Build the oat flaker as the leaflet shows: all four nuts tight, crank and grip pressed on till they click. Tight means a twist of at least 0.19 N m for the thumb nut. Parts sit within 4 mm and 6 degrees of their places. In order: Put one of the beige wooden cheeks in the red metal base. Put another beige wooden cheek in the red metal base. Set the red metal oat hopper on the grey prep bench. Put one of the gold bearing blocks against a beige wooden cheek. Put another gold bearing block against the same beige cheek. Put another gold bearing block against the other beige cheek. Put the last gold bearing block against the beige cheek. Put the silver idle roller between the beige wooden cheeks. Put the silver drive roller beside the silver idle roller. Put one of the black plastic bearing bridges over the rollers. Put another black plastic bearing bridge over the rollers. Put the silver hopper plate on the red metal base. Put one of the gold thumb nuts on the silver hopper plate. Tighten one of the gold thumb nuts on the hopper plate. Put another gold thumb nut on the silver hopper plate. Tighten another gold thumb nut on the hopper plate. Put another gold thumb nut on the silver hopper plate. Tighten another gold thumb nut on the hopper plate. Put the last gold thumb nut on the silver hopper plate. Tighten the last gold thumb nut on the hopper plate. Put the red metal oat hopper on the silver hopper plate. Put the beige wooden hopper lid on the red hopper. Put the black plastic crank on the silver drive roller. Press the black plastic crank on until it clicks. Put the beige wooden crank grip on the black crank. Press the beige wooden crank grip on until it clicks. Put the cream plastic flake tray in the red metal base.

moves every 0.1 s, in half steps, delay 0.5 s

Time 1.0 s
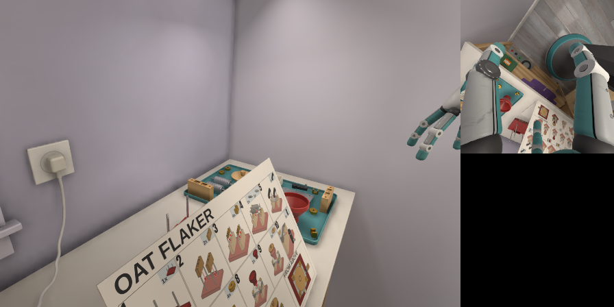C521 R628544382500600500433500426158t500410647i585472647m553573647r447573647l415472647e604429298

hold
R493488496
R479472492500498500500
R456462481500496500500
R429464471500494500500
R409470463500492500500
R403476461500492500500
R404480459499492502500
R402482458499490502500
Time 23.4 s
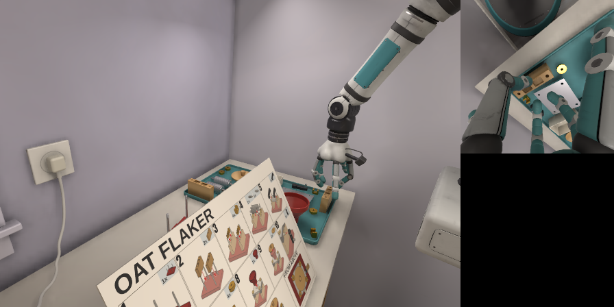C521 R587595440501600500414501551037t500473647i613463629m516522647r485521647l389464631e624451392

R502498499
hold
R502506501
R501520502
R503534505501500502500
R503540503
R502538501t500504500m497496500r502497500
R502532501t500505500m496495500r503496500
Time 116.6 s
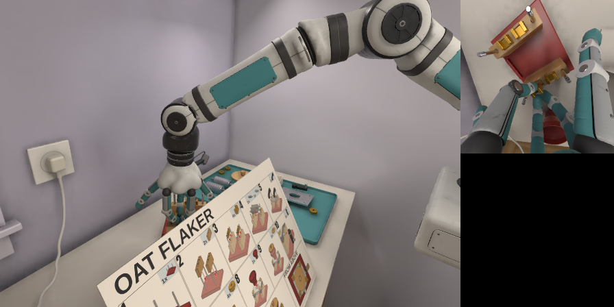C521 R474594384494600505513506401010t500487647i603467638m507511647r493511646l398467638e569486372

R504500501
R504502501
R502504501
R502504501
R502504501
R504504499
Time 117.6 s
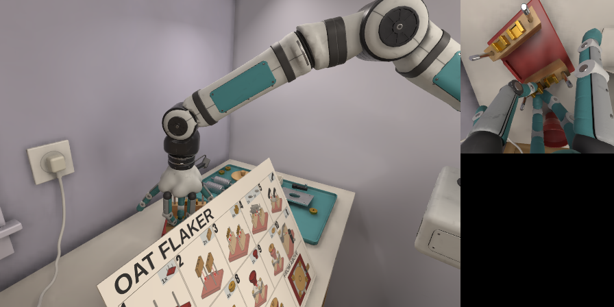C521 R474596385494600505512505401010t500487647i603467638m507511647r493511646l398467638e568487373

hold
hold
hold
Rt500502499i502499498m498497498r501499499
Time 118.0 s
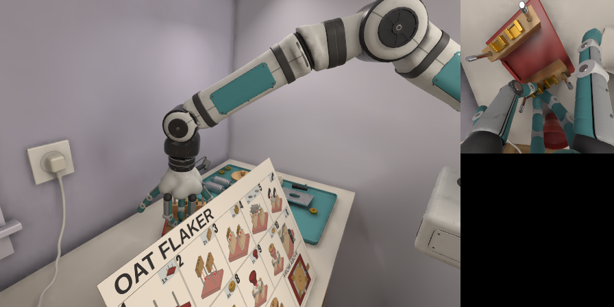C521 R474597384494600505512505401010t500487647i603467638m507511647r493511646l398467638e568487373

Rt500501500i501500499m499499500
Rt500499500i501500500m500501500r500501500
Rm501501500r499501500
Rt500499499
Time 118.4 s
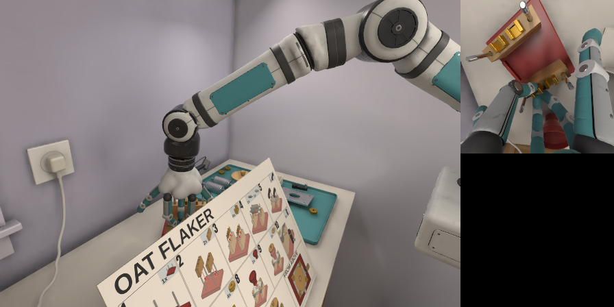C521 R474597384494600505512505401010t500487647i603467638m507511647r493511646l398467638e568487373

Rm501502500r499502500
Rt500497500i499500501m503504500r498503500
Rt500495500m504505500r498503500
Rt500496500i499500501
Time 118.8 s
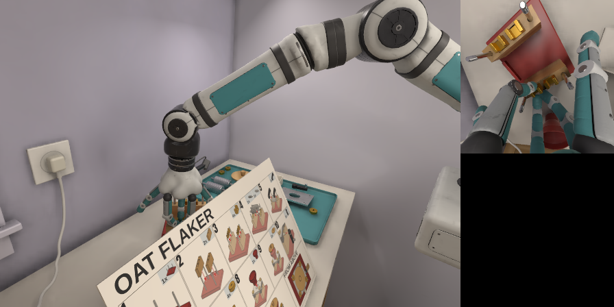C521 R474597384494600505512505401012t500486647i602467638m507511647r492511646l398467638e568487373

Ri505498496l496499497
Ri506498495m501500501l493497494
Rt500501500i508497493l492497493
Ri507498494m500499500l493498494
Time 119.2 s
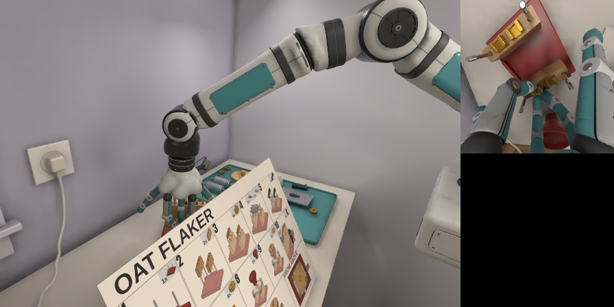C521 R474597384494600505512505401018t500483647i603467638m509514646r490514646l398467638e568487373

Ri506498494l495499496
Ri504499496
R502492499i503499497
R504472499
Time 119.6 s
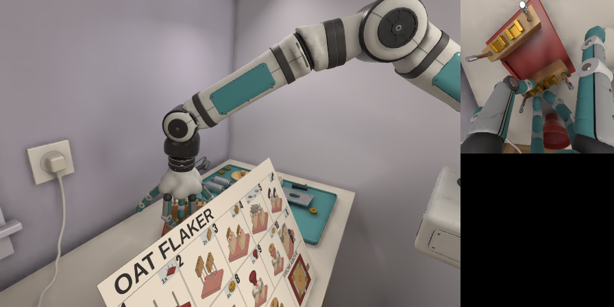C521 R474597384494600505512505401022t500481647i606466635m511516647r490515646l392465633e568487373

R508450502500502500500
R511434518498504499500
R518432539498508499500i504499496
R526452568498514501500
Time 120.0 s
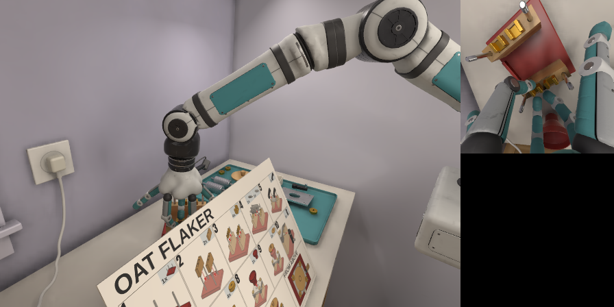C521 R474596384494600505512505401021t500482647i609465633m511515647r490515646l387464629e568487373

R532476591495518503500
R533494601495520503500
R533500601496520501500
R531506601496520501500
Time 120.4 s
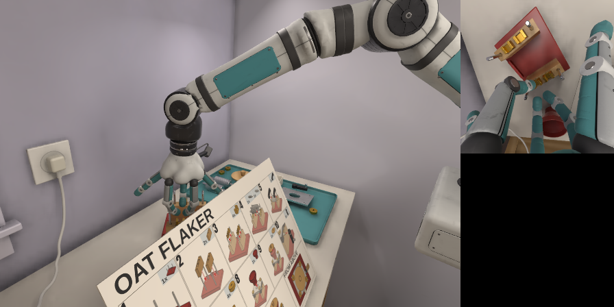C521 R476584388495600504508505400021t500482647i610464631m511515647r490515646l387464629e573481374

R531510601495522503500t500498500m501501500r498502501
R533516601497522503500t500494500m503504500r496504501
R533520599498522501500t500491500m505507500r495507500
R532526597498520501500t500492500m505507500r495507500
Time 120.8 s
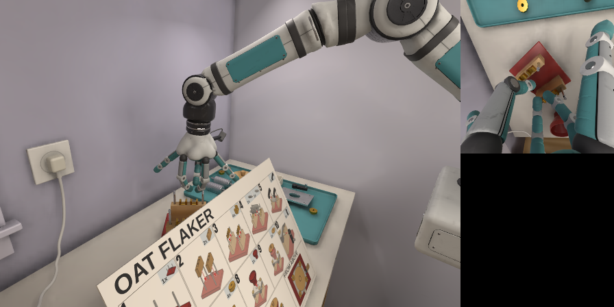C521 R483582411494600501492501400021t500482647i611464631m511515647r490515646l387464629e577478383

R530528596497520503500
R531530594497522503500
R531532594497522503500
R528536596497522503500
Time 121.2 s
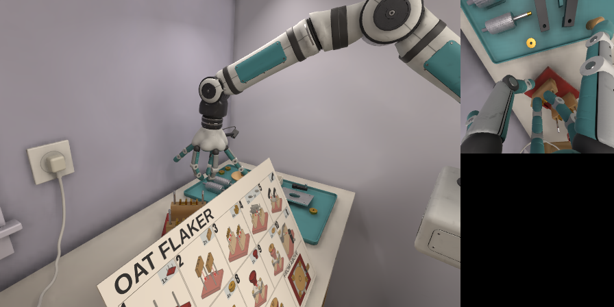C521 R489586430492600499478498402029t500477647i611464631m513518646r487518647l387464629e579480394

R528536596497520503500
R526536591498518501500
R521534579498516501500
R510532551498510501500
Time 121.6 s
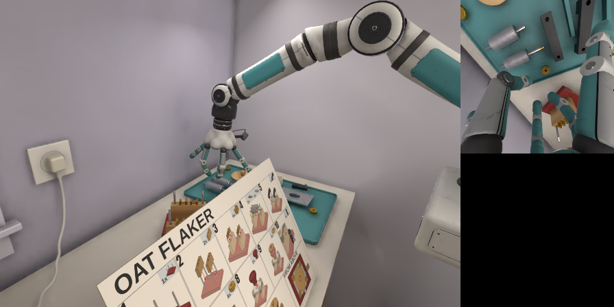C521 R495593451490599498463494407040t500472647i611464631m517523646r483523647l387464629e580486404

R502528523
R500516506502502501500
hold
hold
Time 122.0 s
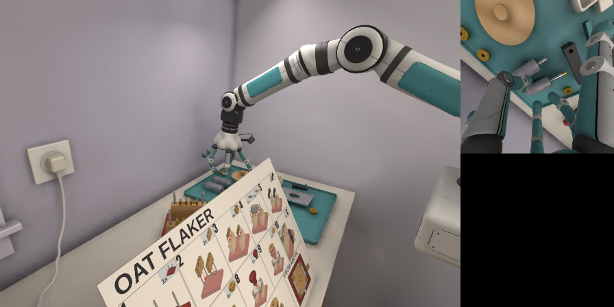C521 R499601470489599496451491413041t500472647i611464631m517523646r483523647l387464629e580496415

hold
hold
R502498499
hold
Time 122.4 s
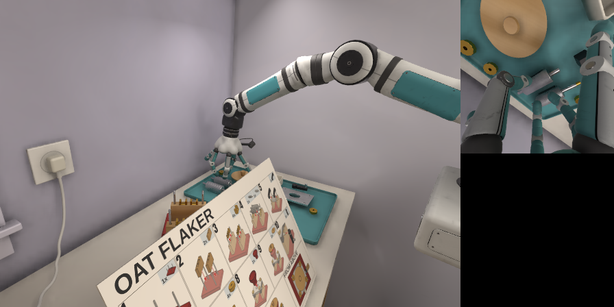C521 R499605473488599497449491415041t500472647i611464631m517523646r483523647l387464629e579500417

R502498499
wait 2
R500516500
R498534499499498502500t500502500i502499498m499499500r501498500
R496542499t500506500m497496500r503496500
R498532499r503496500
R501518498500500500500t500506500m497496500r503496500
Rt500501500m497496500r503495500
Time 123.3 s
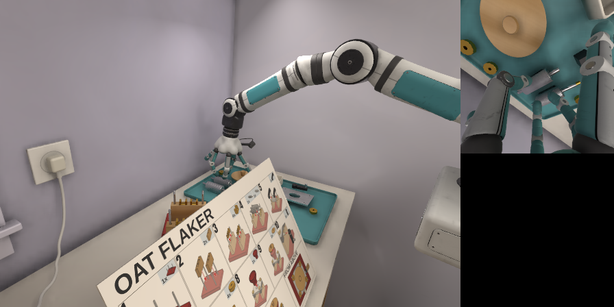C521 R499605473488599497449491415041t500472647i611464631m517523646r483523647l387464629e579501417

Rt500505498m498497499r502497499
Rt500512494i499500501m494491495r506491495l504501503
Rt500520488i496501504m491486491r510486490l506502505
Rt500522487i493502506m490484490r511484489l506502505
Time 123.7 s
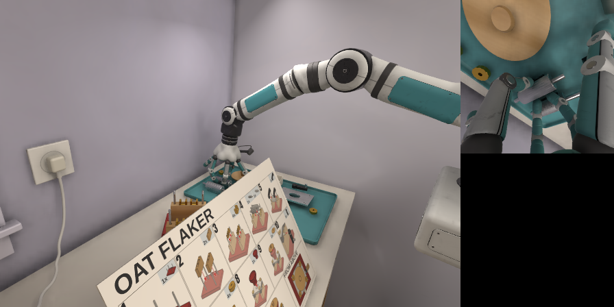C521 R498613473488599497450491414033t500476647i612464630m514520647r486520647l387464629e578506418

Rt500522487i493502506r510484490l506502505
Rt500521488i494502505r508484491l506502505
Ri495502504l506502504
Ri496502503m492484491r508483491l506502504
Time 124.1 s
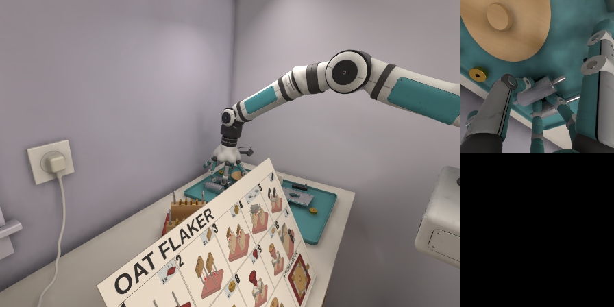C521 R498614473488599497450491414029t500478647i611464631m513519647r487518647l390464631e578506418

Ri497501502l507502504
Rr507483491l507502504
R502496501i498500501m493483491r507483490l507502504
Ri497501502l507502504
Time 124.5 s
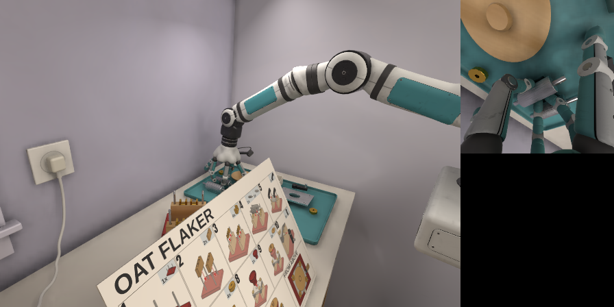C521 R498614473488599496450491414027t500479646i604466637m512518646r489518646l396467637e578506418

hold
Ri497501502l504501502
hold
Rr506483491
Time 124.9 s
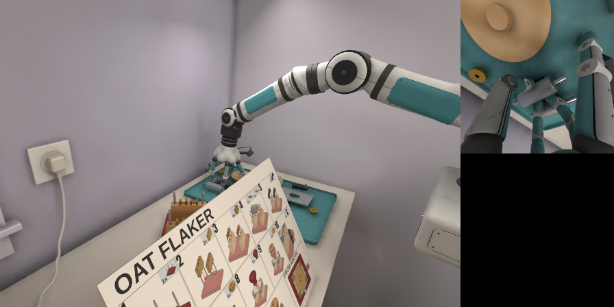C521 R498614473488599496450491414027t500479646i600468640m511518646r489518646l405469642e578506418

R504484501
R504462501
R501434496500506500500m494483491r506483491
R498412487500514500500
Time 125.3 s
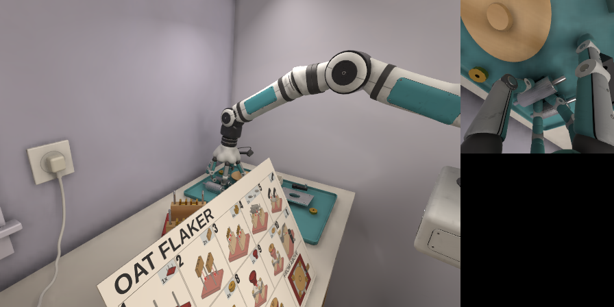C521 R498614473488599496450491414027t500478646i596469642m512518646r489518646l411471645e578506418

R492404471500520500500
R487410452501524498500
R480424434501526498500m495483491r505482491
R474440417501530498500
R473456409500532500500
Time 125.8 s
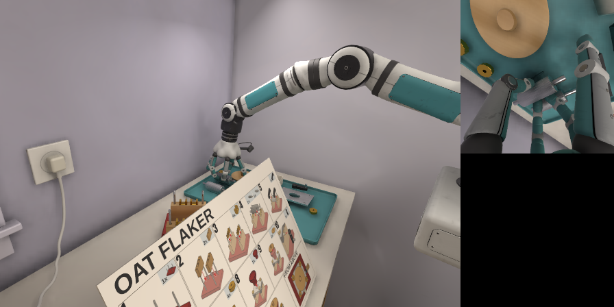C521 R498605472488599497447491416027t500478647i596469642m512518646r488518646l411471645e579499416

R471468406500534500500
R469474406500534500500
R468478403500536500500
R468482401500536500500
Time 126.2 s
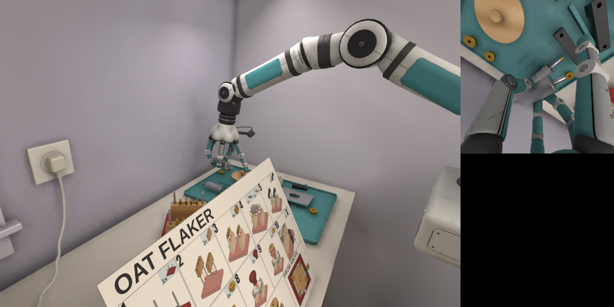C521 R494588461488599500432492427027t500478647i596469642m512518646r488517646l411471645e580486407

R470488402500534500500
R470490402500532500500t500522487m496482491r504482491
R470492402501532502500
R468496401501530502500
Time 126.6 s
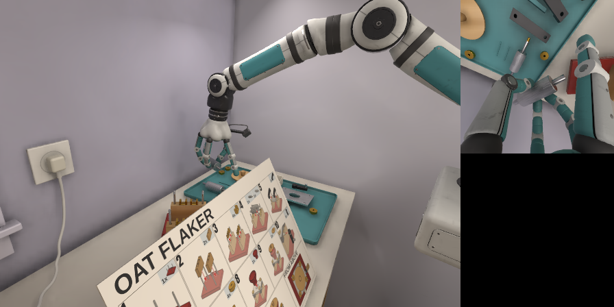C521 R487582441489599503416492446027t500478647i596469642m512517646r488517646l411471645e579480396

R470504402499526502500
R475522416499522502500
R481544438499518502500
R490554464499512502500
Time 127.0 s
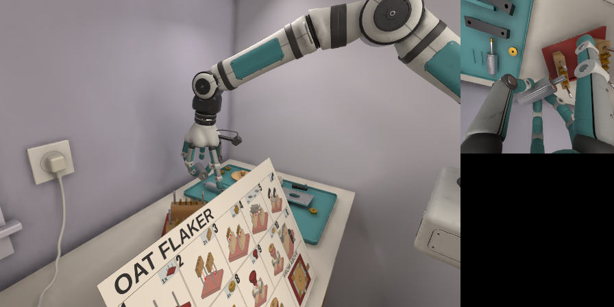C521 R480580420490599507405493469027t500478647i596469642m512517646r488517646l411471645e576479385

R496546484m496483491r503482491
R503528497500500500500
hold
hold
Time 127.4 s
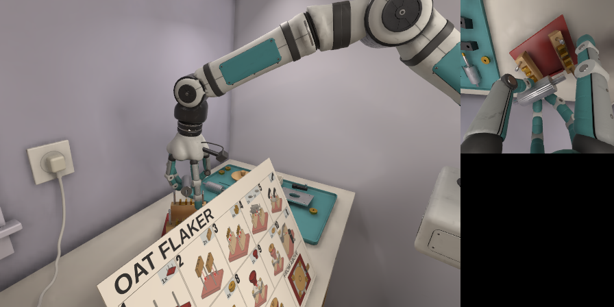C521 R473584400490599509401491487027t500478647i596469642m512517646r488517646l411471645e572483378

hold
R502496501t500523487m497483492r502482491
R502498499498498501500
R502498499498496501500
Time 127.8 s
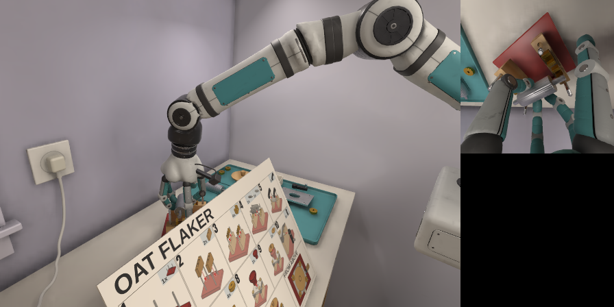C521 R472594397491599509401492491027t500478647i596469642m512517646r488517646l411471645e569486377

R504498499
R504500501
R504504501m498483492
R502504501
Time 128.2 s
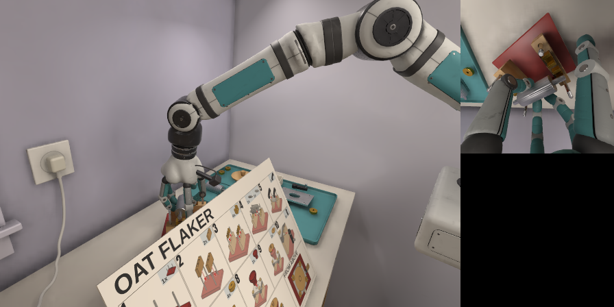C521 R472594397490599509401491490027t500477647i596469642m512517646r488517646l411471645e569486377

R502506499
R502504499
R504506501
R504502501
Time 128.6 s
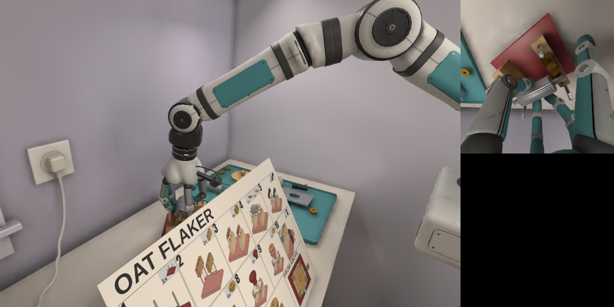C521 R472595397490599508401491489027t500477647i596469642m512517646r488516646l411471645e569486377

hold
R502496499t500524486m499483492r501483492
hold
hold
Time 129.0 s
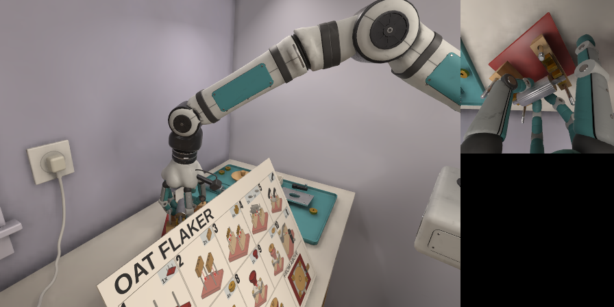C521 R472597397490599508401491489027t500477647i596469642m512517646r488516646l411471645e568487377

R504496501t500513494m498492497r502492497
Rt500500501m499500500r500499500
Rt500499500m500501500r499500500
Rm501500499r499500499
Rt500500499m501500500r499501500
Rt500500499m502501500r499501500
Rt500496499i501500499m504504500r496504500l498500499
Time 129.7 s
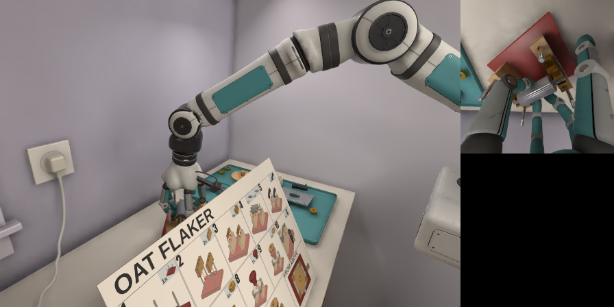C521 R472597397490599508401491489028t500476648i596469642m512517646r488517646l411471645e568488377

Rt500496499i509497494m505505500r496505500l488496493
Rt500497499i513496491m503504500r497504500l487496492
Ri513496490m501502501l487496492
Rt500501500i509497493l489496492
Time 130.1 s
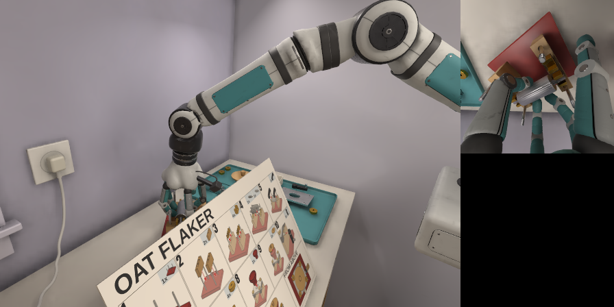C521 R472597397490599508401491489031t500474648i596469642m512518646r487518646l411471645e568488377

Ri505498495l491497493
Ri503499497l492497493
Ri503499497
hold
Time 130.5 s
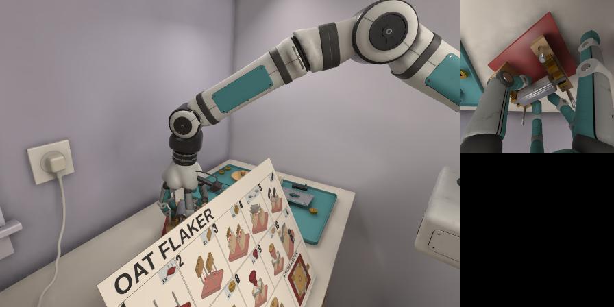C521 R472597397490599508401491489041t500471647i605466636m517523646r483522646l401468639e568488377

R502486499
R505464497l499500499
R510438501500498500500t500496500m502503500r498503500
R516418509502492501500m503503500
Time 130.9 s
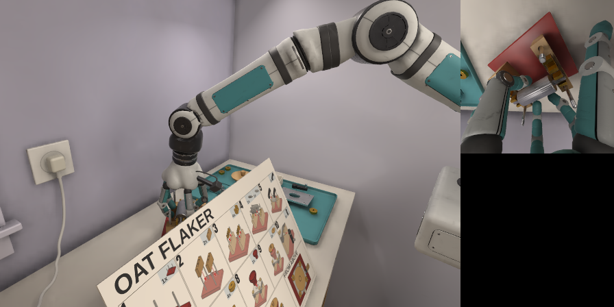C521 R472597397490599508401491489041t500472647i610464632m516523647r483523646l390464631e568488377

R521430535502484499500
R525462572504474495500
R526494597505466489500
R526508605506458487500
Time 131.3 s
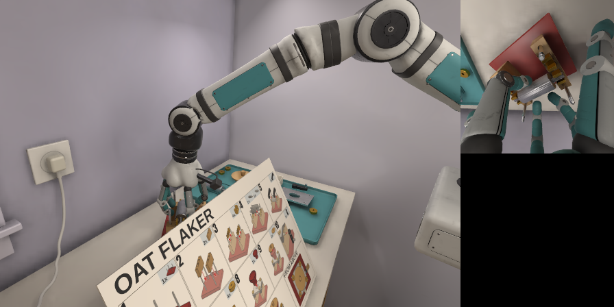C521 R472593397490599508401491489041t500472647i611464631m516523647r483523646l388464629e571484377

R524516603504452487500
R527520602504448487500
R525522601504446487500
R525524599502446486500
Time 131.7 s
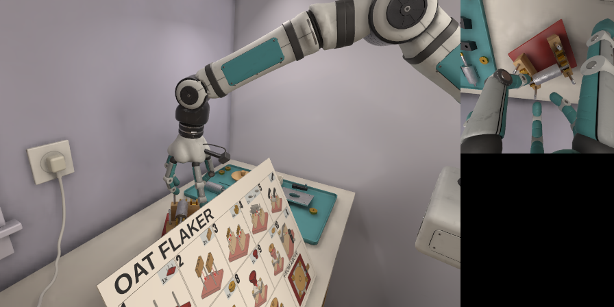C521 R477582410492599509405495471048t500468647i611464630m519526647r481526646l388464629e574480382

R525530599502448486500
R523534598501452488500
R524540590499458489500
R521550577498466491500
